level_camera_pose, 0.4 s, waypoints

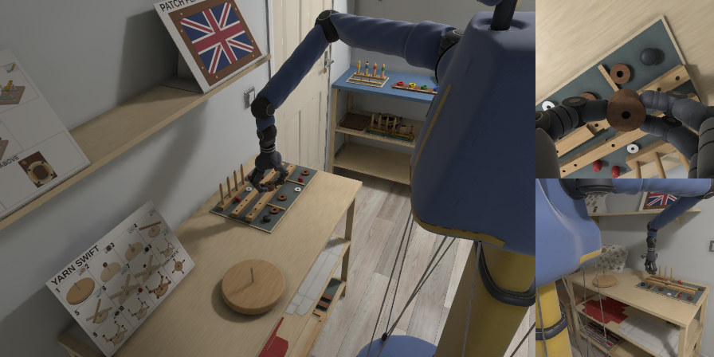R -34 981 1324, 0 100 1, -91 1 -41, 31, tips 0 -28 158, 15 25 160, -15 26 160. Base. Camera 1112, -2 58 82, 100 4 0
R492745581500600501409501459031t500500500i500500500m500500500 B500500500

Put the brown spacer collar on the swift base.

R489739545501600500409501459017t500508497i500492497m500492497
